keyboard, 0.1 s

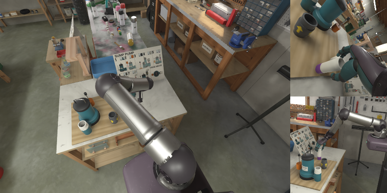R -122 790 611, -11 96 27, -99 -14 9, 60, tips 15 9 124, 24 85 125, 6 85 126, -10 40 66, -21 39 60. Base. Camera 1766, 0 80 61, 100 0 0

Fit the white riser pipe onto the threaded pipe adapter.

> x3 thumb 0 4 0 index 0 -3 0 middle 0 -3 0
